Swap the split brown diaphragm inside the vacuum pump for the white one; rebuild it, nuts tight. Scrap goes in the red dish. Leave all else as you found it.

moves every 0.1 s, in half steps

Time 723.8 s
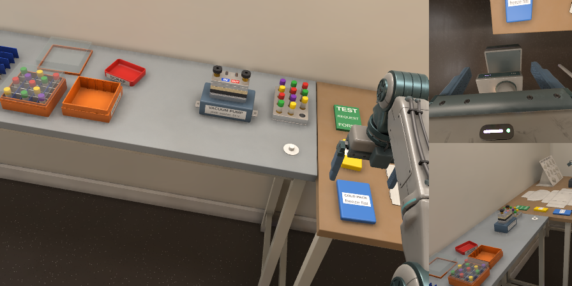C545 R592673408499600501599501489110e585635323

hold
B500500503
B500500510
B500500521
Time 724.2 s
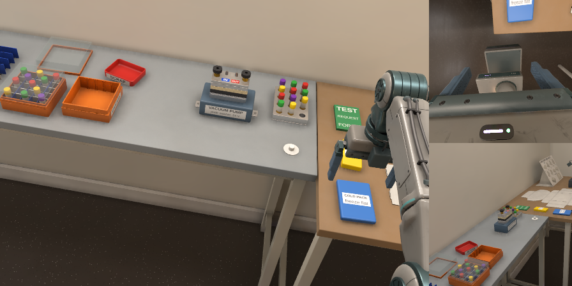C545 R591673408499600501599501490110e585635323

B500500533
R498500500 B500500543
B500500552
B500500560
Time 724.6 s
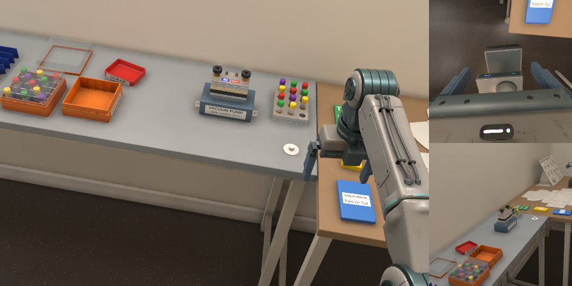C545 R576673408499600501600501504110e582635323

B500500566
B500500572
R498500500 B500500577
B500500581
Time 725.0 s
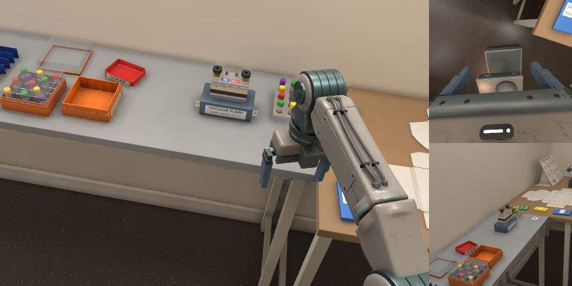C545 R552673404499600500597501525110e577635322

B500500583
B500500583
B500500583
B500500580
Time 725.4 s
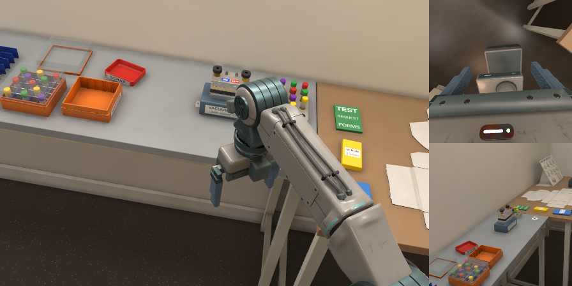C545 R530673395499600500589501545110e571635320

B500500577
B500500571
B500500565
R502500500 B500500557
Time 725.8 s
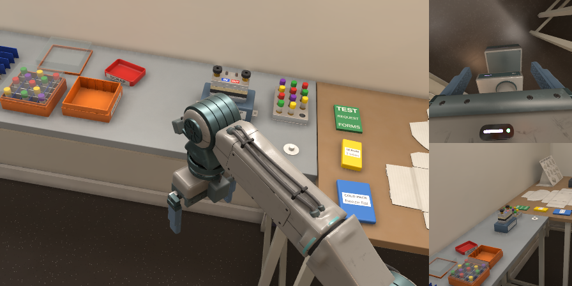C545 R509673380499600500576501564110e566635317

B500500549
B500500540
B500500530
B500500519
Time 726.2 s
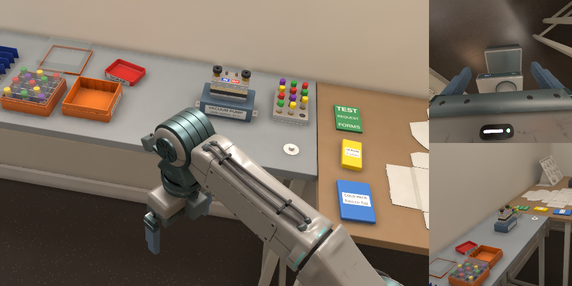C545 R500673372499600500569501573110e564635315

R502500502 B500500509
B503500502
B508500499
R498500502 B515500499
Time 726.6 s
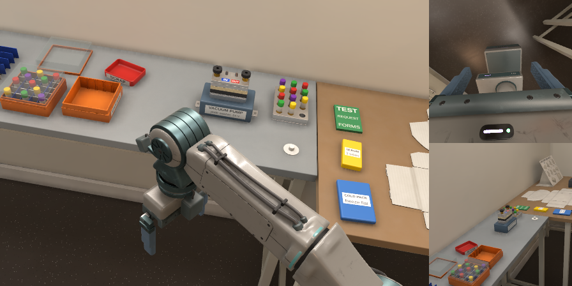C545 R498673372499600500568501573110e563635315

B523500499
B530500500
B536500500
B542500501
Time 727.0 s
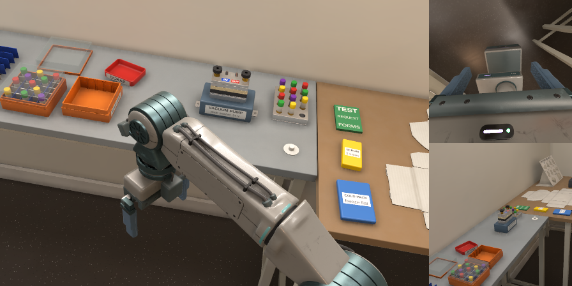C545 R489673382499600500568501573110e554635324

B548500501
B554500501
B558500501
B562500501
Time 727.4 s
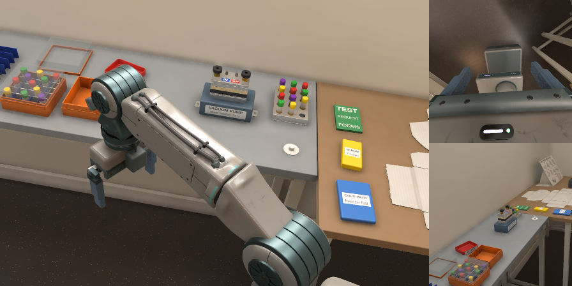C545 R471673397499600500568501573110e538635339

B566500501
B569500500
B571500500
B573500500
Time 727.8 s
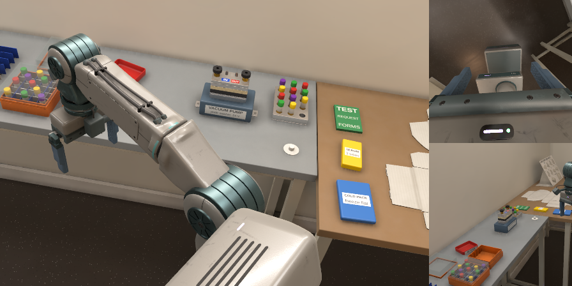C545 R450673417499600500568501573110e517635358

B574500501
B575500501
B574500501
B573500501
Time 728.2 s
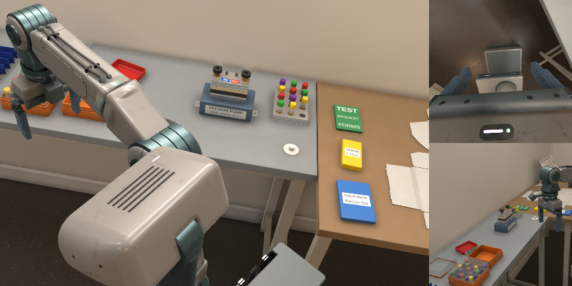C545 R426673439499600500568501573110e493635380

B571500501
B569500501
B566500501
B562500501
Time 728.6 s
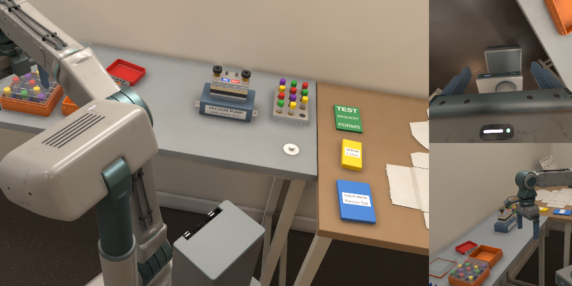C545 R405673458499600500568501574110e472635400

B557500500
B553500500
B548500500
B542500501
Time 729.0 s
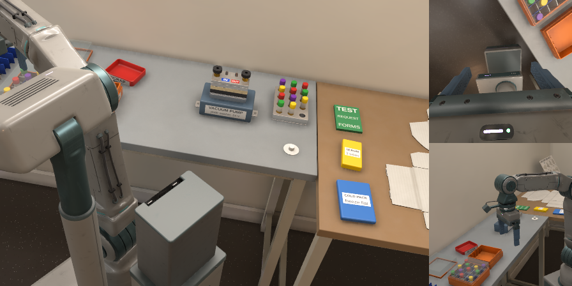C545 R388673473499600500568501574110e455635416

B535500500
B529500500
B522500500
B515500500
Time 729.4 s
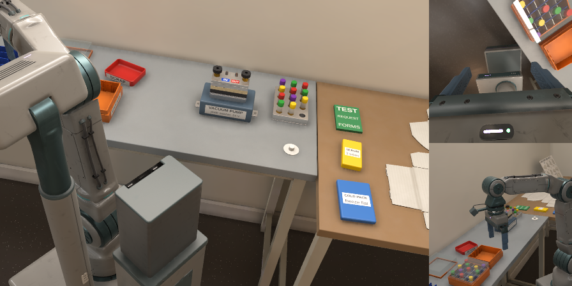C545 R380673481499600500568501574110e445635424

B508500500
hold
hold
hold
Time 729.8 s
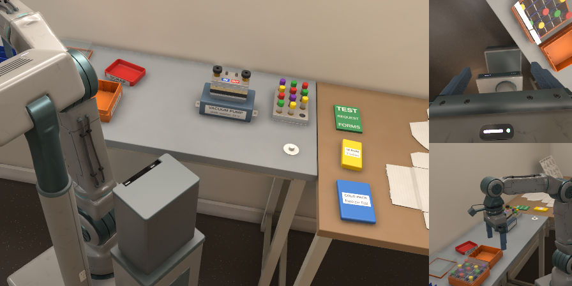C545 R379673482499600500568501574110e444635426

R511484505500510500460
R526466513500524500460
R558460528500542500460
R585464539500558500473
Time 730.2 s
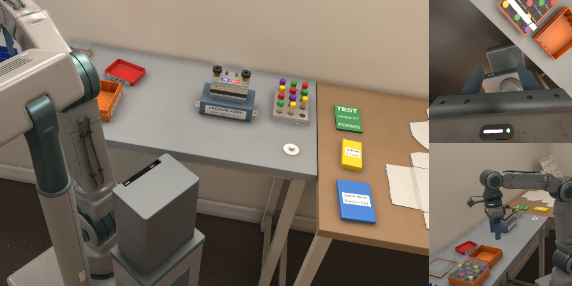C545 R387667486499600500582501557047e445635426

R606470546500574500500
R615476551500586500500
R617486551500592498500
R614490547500594498500
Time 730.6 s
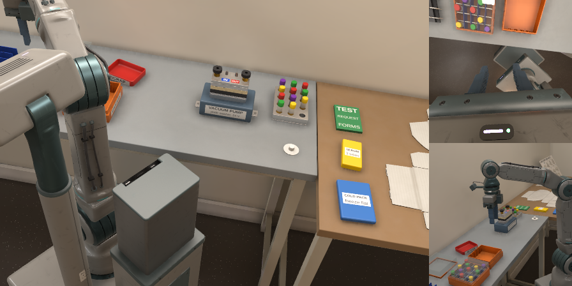C545 R412663496499600500600501497044e450634424

R610494544500594498500
R605496542500594498500
R603500539500594498500
R601500537502594500500
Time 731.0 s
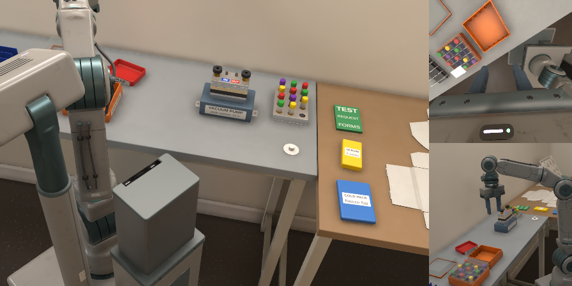C545 R431662503499600499580500440044e452634425

R601502535502594500500
R600504533500594498500
R600506533500594498500
R600506531500594498500
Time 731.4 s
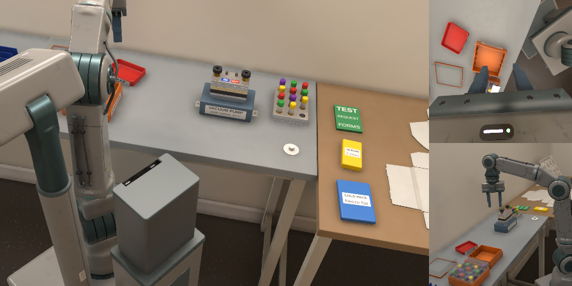C545 R453663511499600500523500403044e452635429

R600506529500594498500
R602508529500594498500
R604512528502594498500
R608514528502594498500
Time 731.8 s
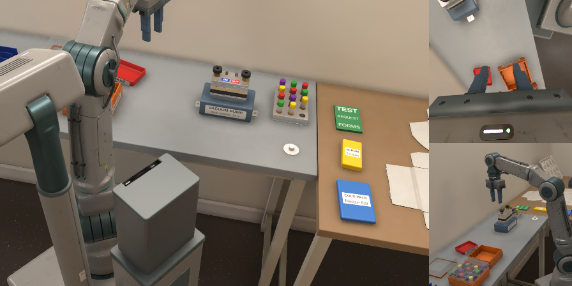C545 R478665517499600500447500415044e451636438

R610516528500592498500
R614518527500592498500
R620524525502590498500
R621530522502586498500
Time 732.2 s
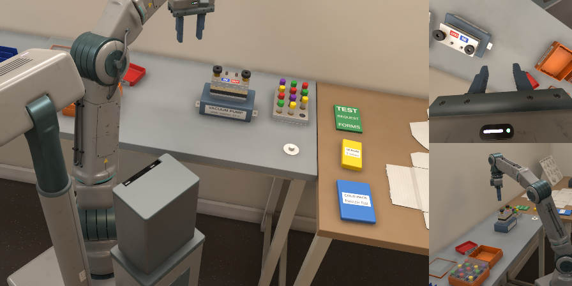C545 R502669522500600500406500467044e454641454

R613538521500578498500
R599544517500564500500
R566542511500544500500
R537536504502528498500
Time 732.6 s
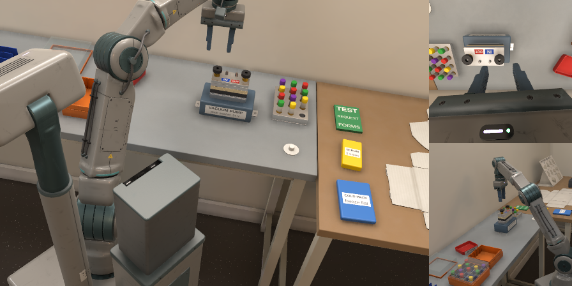C545 R520678525499600500400499508044e462648467

R512520503502514498500
R502506500
hold
hold
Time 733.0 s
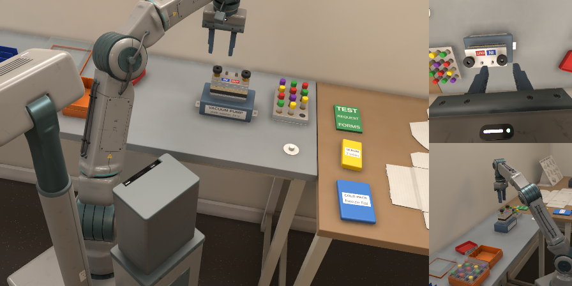C545 R521680526500600500401500512044e462648467

hold
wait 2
R498500502
hold
hold
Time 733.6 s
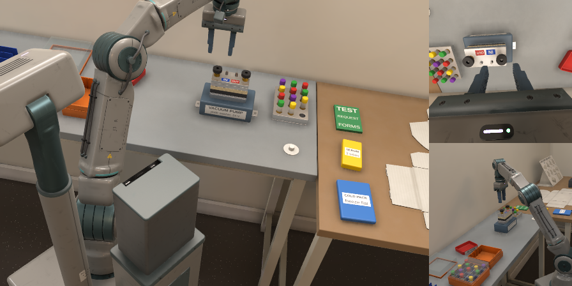C545 R521680526500600500401500512044e462648467

hold
R500514502498500500497
R499532506
R499548508
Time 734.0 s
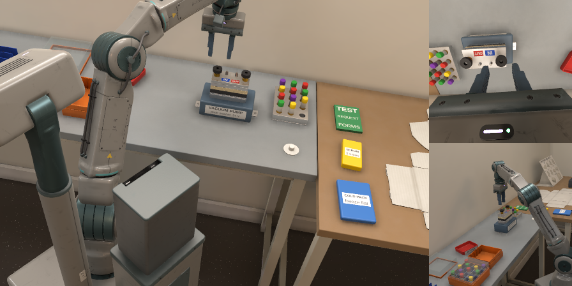C545 R521683527500600500401500512041e461648467

R499552506
R498548502
R498540502
R500532500
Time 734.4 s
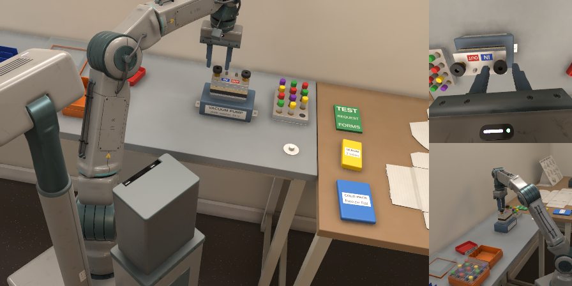C545 R521694527500600499401500512041e459648467

R500526500
hold
hold
R502500500
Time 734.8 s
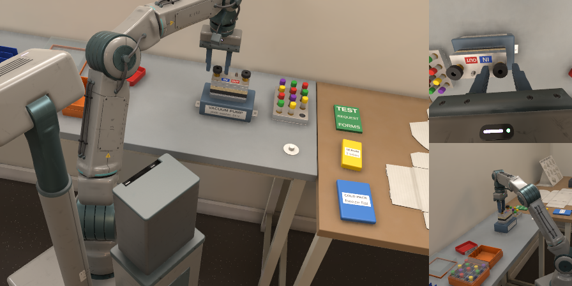C545 R520696527500600500401500512041e458648467

R502500500500500500474
R500500500
hold
hold
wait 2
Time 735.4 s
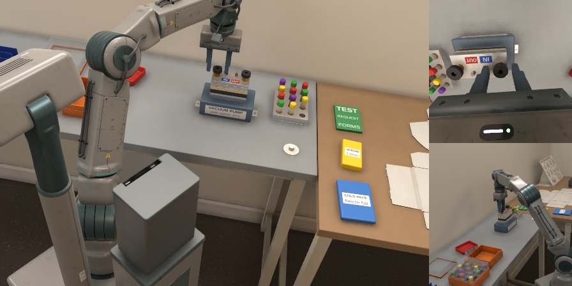C545 R521696527500600499401500512027e458648467

hold
hold
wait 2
R500500500500450500500
R500500500500400500500
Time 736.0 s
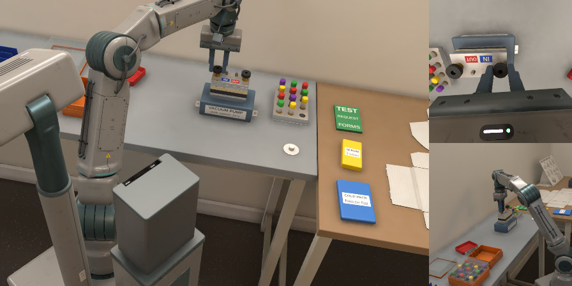C545 R521696527500600499400500499026e459647466

R500500500500378502500
R500500500500378502500
R500500500500378502500
R500500500498378504500
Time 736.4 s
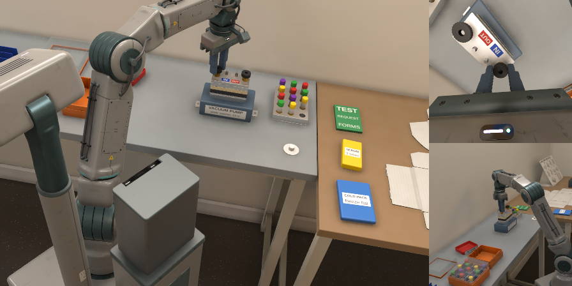C545 R521696528501600500438501422026e462645462

R500500500498378504500
R500500500498378502500
R500500500498378502500
R500500498498378502500
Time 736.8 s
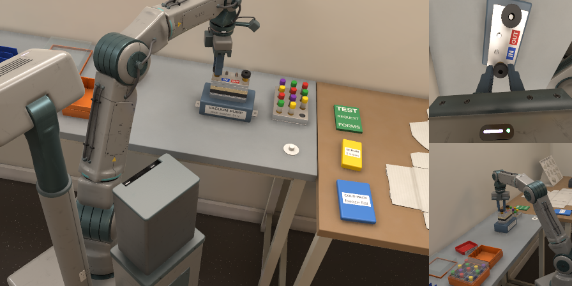C545 R521696528501600501511501401026e465644460

R500500498498378502500
R502500498498376502500
R502500498498376500500
R502500498498378500500
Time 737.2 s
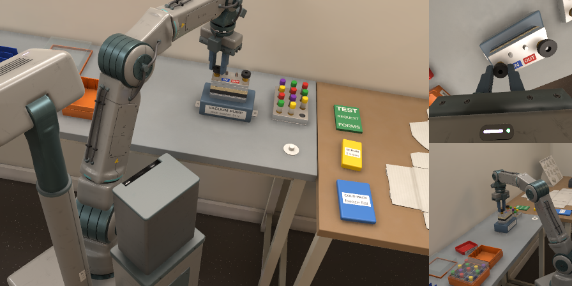C545 R520696528500600501590500457026e468644458

R502500498498378500500
R502500498498378500500
R502500498498378500500
R502500498498378500500
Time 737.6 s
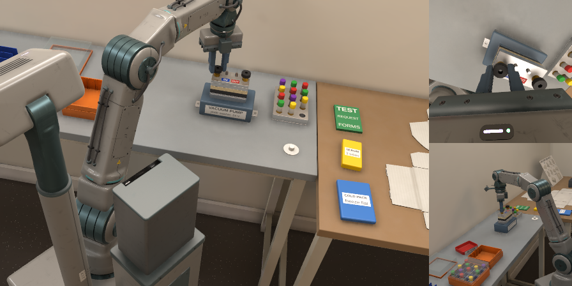C545 R520696528500600501590499543026e470644456

R502500498498378500500
R502500498498378502500
R502500498498378502500
R502500498498378500500
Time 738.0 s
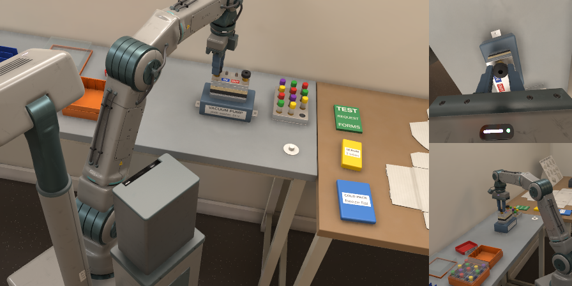C545 R520696528500600501534499594026e472643454

R502500498498378500500
R502500498498386500508
R504500498498426500500
R504500500498480500510
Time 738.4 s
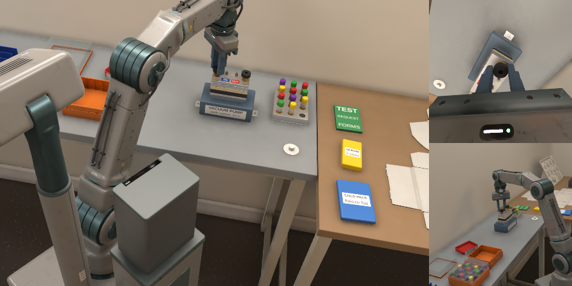C545 R520696528500600501450499586026e474643453

R502500500498546498508
R498500500500596498500
R498500500500618498500
R500500500500622500500
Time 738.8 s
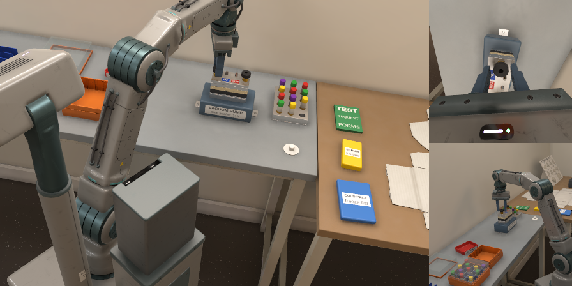C545 R521696527500600500503500600036e473644455

R498500502500622500500
R498500500500622498500
R500500500500622498500
R500500500500622498500
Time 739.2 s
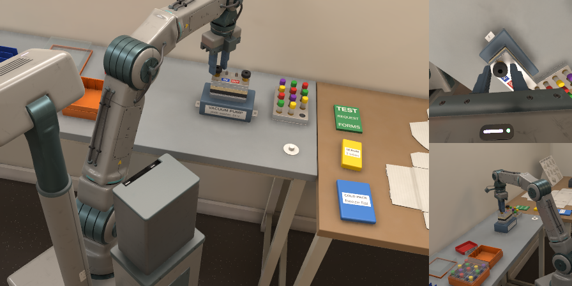C545 R521696527500600500573500569034e470644456

R500500500500622498500
R500500500500622498500
R500500500502622500500
R500500500502622498500
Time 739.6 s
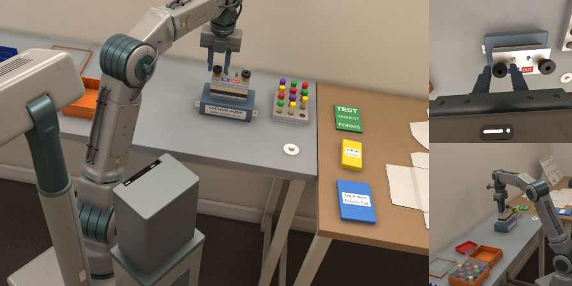C545 R521696528500600500599500486034e468644458

R500500498500622498500
R500500500500622500500
R500500500502622500500
R500500500500622498500e493502505
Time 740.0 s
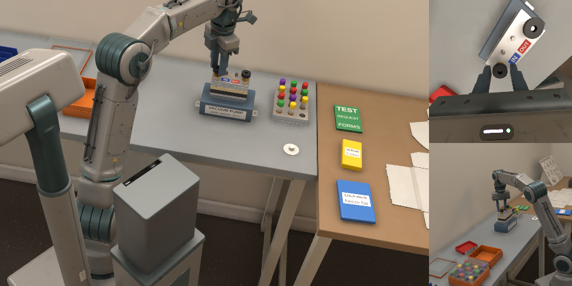C545 R521696527500600500542500409034e465645460

R498500500500622498500
R500500500500624498500
R498500500500624498500
R500500500502622498500
